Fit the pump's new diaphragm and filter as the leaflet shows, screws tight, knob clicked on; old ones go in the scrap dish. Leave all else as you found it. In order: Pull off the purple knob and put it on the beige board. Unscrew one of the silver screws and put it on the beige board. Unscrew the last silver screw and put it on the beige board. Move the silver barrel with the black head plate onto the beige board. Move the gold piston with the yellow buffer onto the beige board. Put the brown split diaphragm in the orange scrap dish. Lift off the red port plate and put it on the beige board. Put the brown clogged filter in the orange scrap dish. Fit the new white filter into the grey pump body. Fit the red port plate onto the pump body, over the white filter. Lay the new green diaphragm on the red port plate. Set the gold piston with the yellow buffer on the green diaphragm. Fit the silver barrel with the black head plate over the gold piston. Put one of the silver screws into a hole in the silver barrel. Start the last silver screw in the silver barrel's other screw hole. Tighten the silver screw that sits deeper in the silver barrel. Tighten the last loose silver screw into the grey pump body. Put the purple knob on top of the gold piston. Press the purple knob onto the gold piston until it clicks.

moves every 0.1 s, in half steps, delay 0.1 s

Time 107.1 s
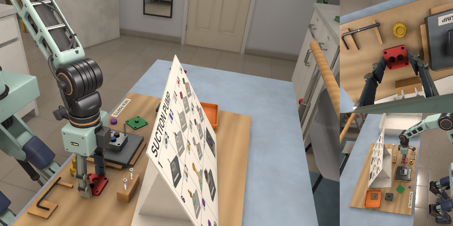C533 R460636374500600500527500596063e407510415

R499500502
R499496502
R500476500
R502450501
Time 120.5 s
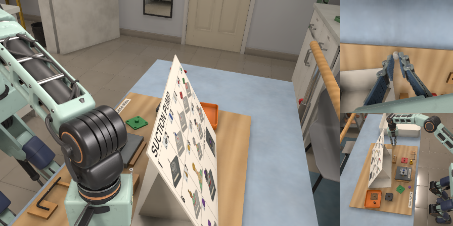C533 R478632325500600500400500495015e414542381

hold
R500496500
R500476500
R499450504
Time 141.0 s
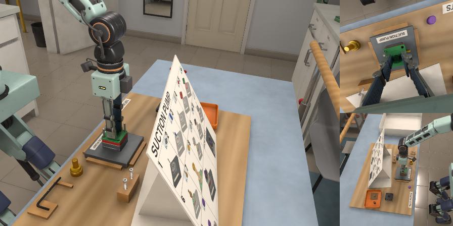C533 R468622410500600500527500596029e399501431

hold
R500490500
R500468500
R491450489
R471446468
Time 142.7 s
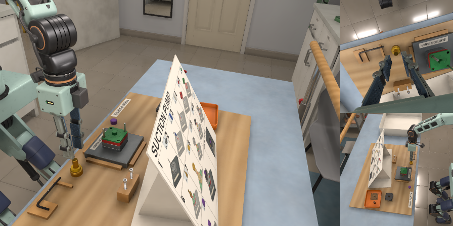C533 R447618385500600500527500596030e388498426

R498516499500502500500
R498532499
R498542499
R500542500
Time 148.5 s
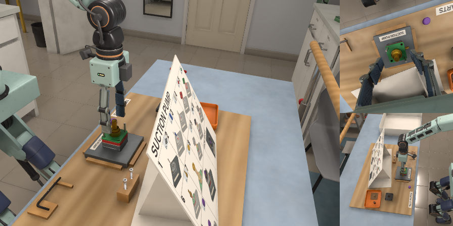C533 R468611411500600500528500596074e394499433

R524464553500498500500
R535486580
R540502596
R543512600
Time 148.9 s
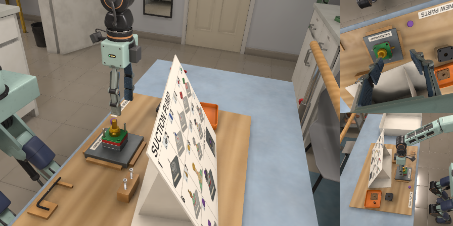C533 R474606424500600500527500596074e395499435

R544520598
R542530595
R543536593503500499500
R548538592
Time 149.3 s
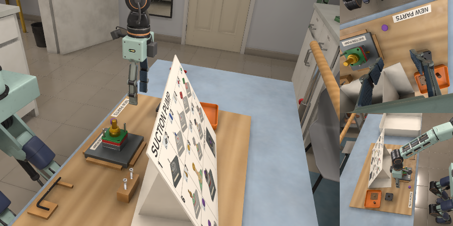C533 R483611445499600499527501596074e403502441

R561538574
R577538551
R578534525
R560526508
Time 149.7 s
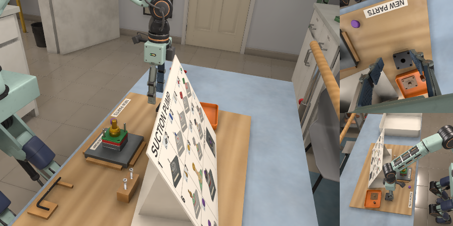C533 R498620459499600500527500596074e417512446

R539514500
hold
R504500498
hold
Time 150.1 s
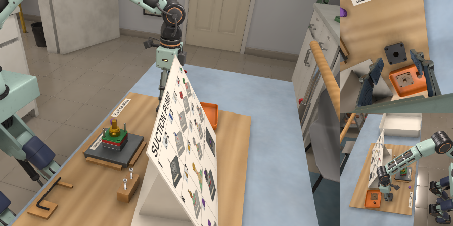C533 R504622460499600500527500596074e425518447

hold
R500516500
R498532499
R498544499
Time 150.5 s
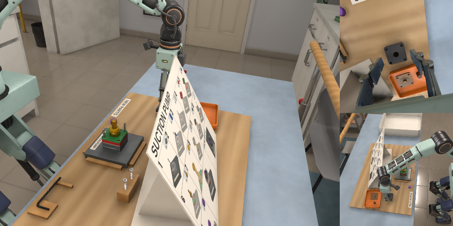C533 R505625460500600500527500596074e425519447

R499546497
R501538498
R500526500
R500512500
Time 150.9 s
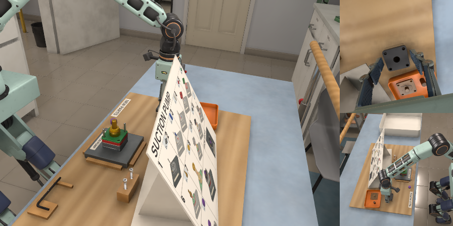C533 R505633459500600500527500596074e428522447

hold
hold
R500500500500500500471
hold
hold
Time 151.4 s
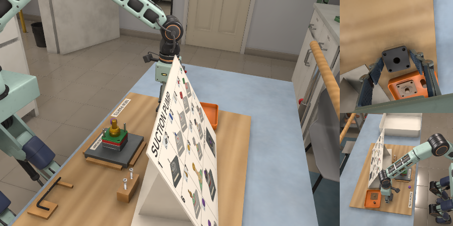C533 R505634459500600500527500596071e428522447

hold
hold
hold
R500496500
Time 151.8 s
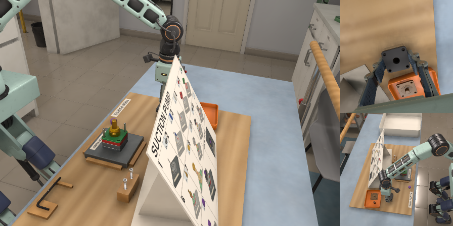C533 R505634459500600500527500596058e428522447

R500476500
R496452499
R474436492
R448434484
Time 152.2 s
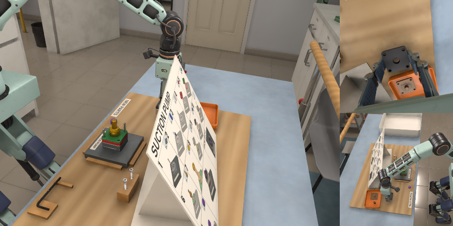C533 R504629459500600500527500596058e426520447

R428442474
R417452469
R416458459
R424458448
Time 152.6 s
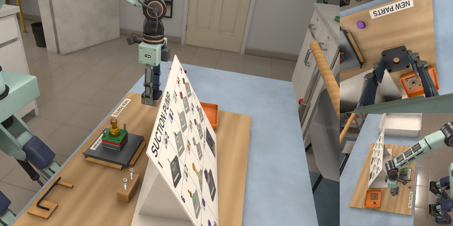C533 R490617454501600501527499596058e411507444

R443458431
R458458417
R469464408499500502500
R474472404
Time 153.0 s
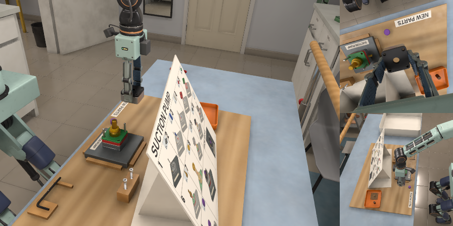C533 R477608440500600501527499596058e397499440

R475482402
R474492404
R478506416
R481520433
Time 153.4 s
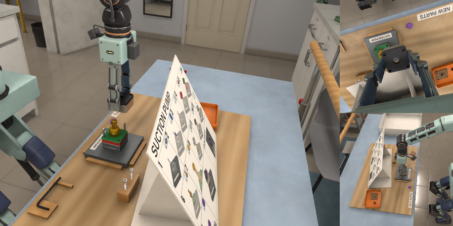C533 R471604419500600501527499596058e392498435

R489532463
R496534488
R502522501
hold
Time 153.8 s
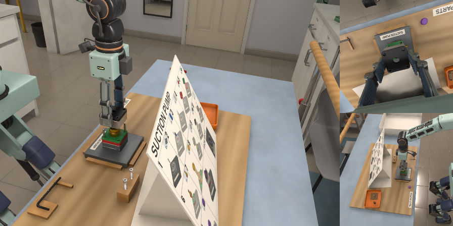C533 R468610410500600501527499596058e394499432

hold
hold
hold
R498506499
R498512499500502500500
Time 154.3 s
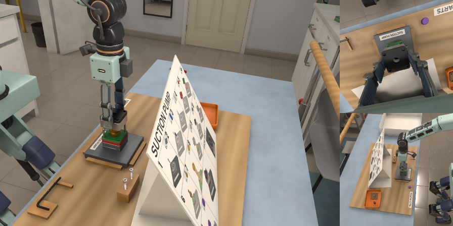C533 R468611410500600500527500596058e394499432

R498518499
R500522500
R500526500
R500528500
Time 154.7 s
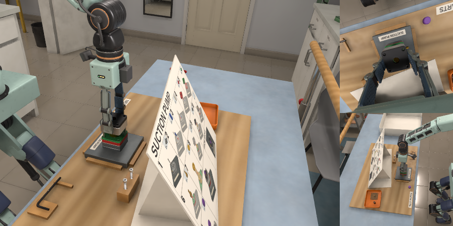C533 R468615410500600500528500596058e396500432

R500524500
R500518500
R500510500
hold
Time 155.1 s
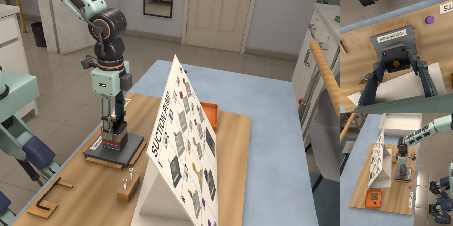C533 R468620410500600500528500596058e399501431

hold
R498504499500500500510
hold
R500502500
hold
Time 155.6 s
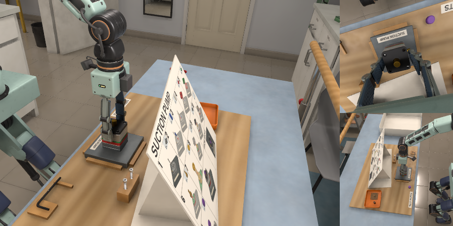C533 R468621410500600500528500596068e399501431

R500488500
R500470500
R501452498500496500500
R503438495500488500500
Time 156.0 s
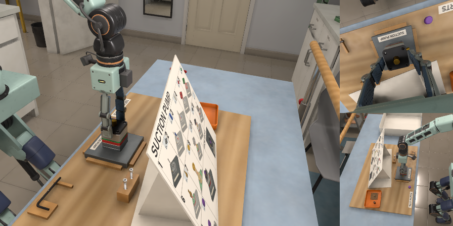C533 R468616410500600500528500596068e397500431

R507448483500464500500
R514472466500426500500
R520496453500402500500
R523502450498394499500
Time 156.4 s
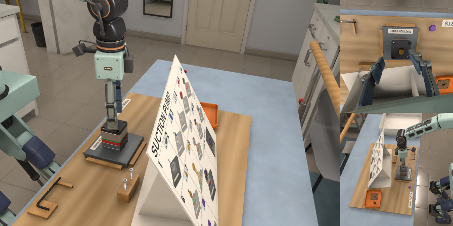C533 R470607405500600500488500599068e395499430

R521500452498392499500
R521500452499392497500
R521502452499394497500
R520504453498394499500
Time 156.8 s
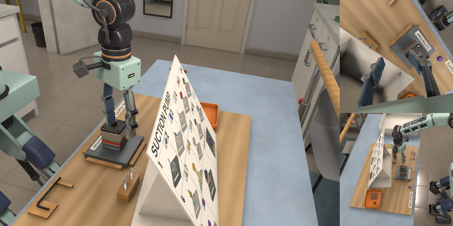C533 R475608394500600500420500560068e399503422

R524518444498412499500
R531540431500452500500
R531548431500482500500
R522540447498494499500
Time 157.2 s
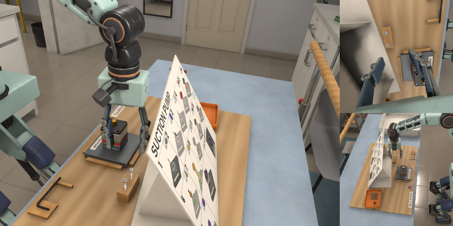C533 R481613380499600501401499512068e405509412

R513522468
R506508487
hold
hold
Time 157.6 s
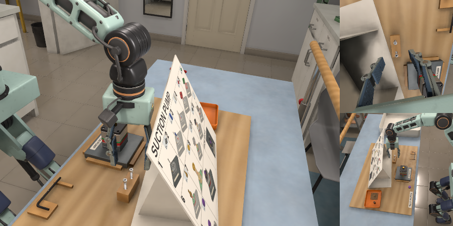C533 R483618375499600500401499511068e409515407

hold
hold
R500502500500500500460
R500506500500500500460
R500508500500500500460
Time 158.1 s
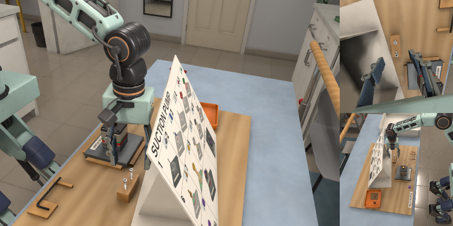C533 R483618375500600500401500511065e409514407

R500508500500500500460
R499510502500500500467
R499512502
R500518500
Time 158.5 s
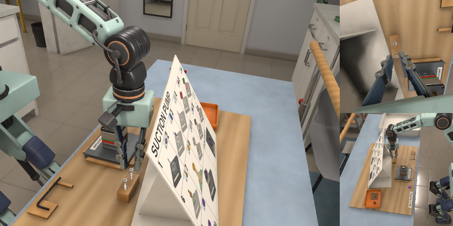C533 R483620375500600500401500511016e409515407

R500522500
R500516500
hold
hold
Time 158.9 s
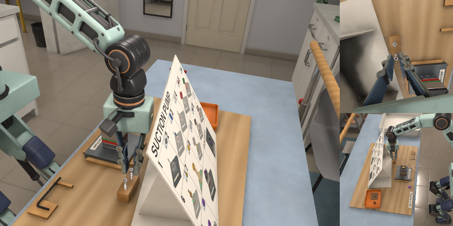C533 R483623375500600500401500511016e410516406

R500498500500500500484
hold
R500500500
hold
hold
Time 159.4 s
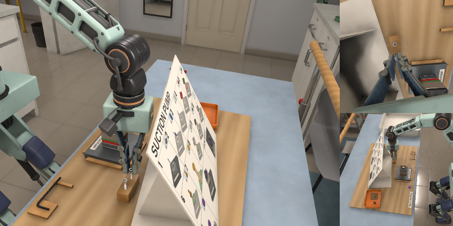C533 R483623375500600500401500511008e410516406

hold
R500498500
R500488500
R500476500
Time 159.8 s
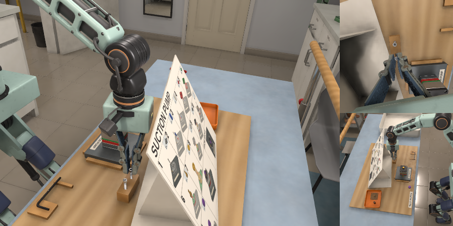C533 R483623375500600500401500511008e410516406

R500464500
R499456502
R494452515
R486450531
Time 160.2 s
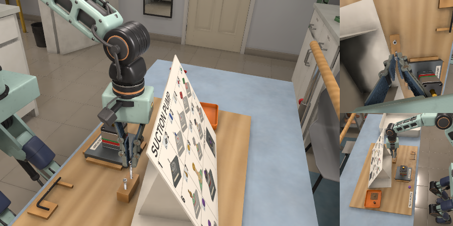C533 R483616375500600500401500511008e408514408

R475448553
R469444569
R466444576
R464450580
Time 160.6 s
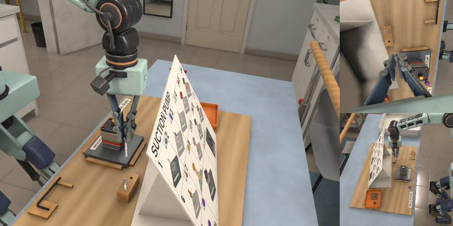C533 R478604385500600499401500511008e400506415

R462460583
R460472586
R460486586
R464498580
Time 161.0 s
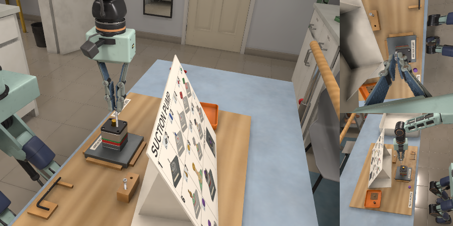C533 R470595404500600499401500511008e389498426

R476512556
R486522531
R495518511
R499506502
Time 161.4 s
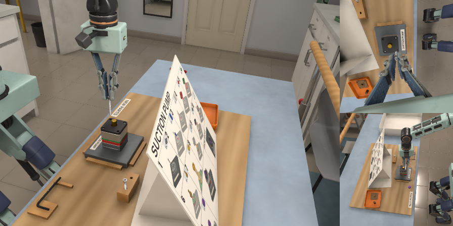C533 R464597416500600499401500511008e384495432

hold
R500500500
R500502500
R500508500
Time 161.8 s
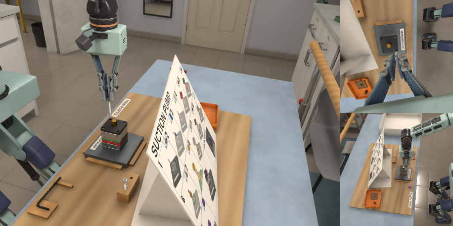C533 R464598417500600500401500511008e384495432

R500514500
R500518500
R500520500
R500524500
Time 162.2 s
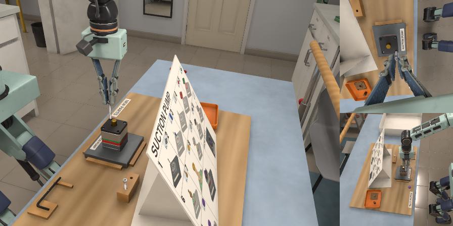C533 R464601417500600500401500511008e385496431

R500528500
R498530499
R500528500
R500528500
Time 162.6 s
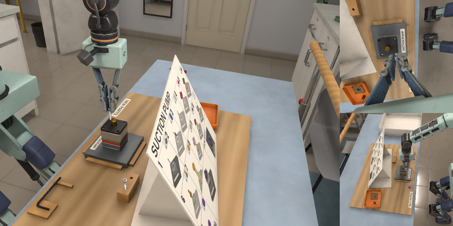C533 R464607417500600500401500511008e387497430

R500526500
R500522500
R500518500
R500512500
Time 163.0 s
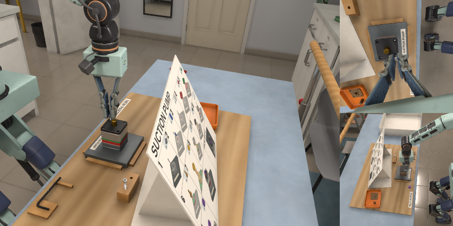C533 R464613417500600500401500511008e390498429

hold
hold
R498506499500500500510
R498506499500500500508
hold
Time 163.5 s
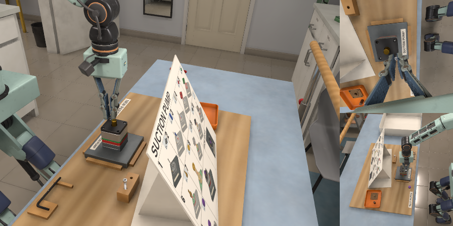C533 R464613417500600500401500511008e390498429

R500506500
R499492497
R503470492
R511462466
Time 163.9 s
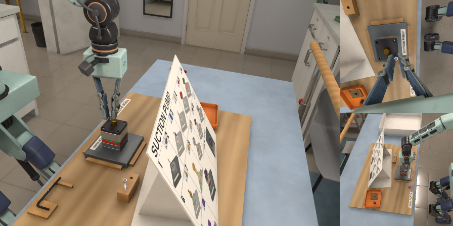C533 R464613416500600500401500511016e390498429

R525476429
R533498404
R535508393
R534514395
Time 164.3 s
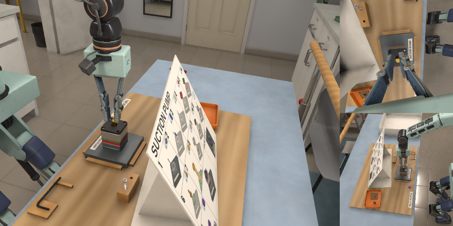C533 R469608403500600500401500511016e392500424

R535522397
R535530400
R534534402
R528532415
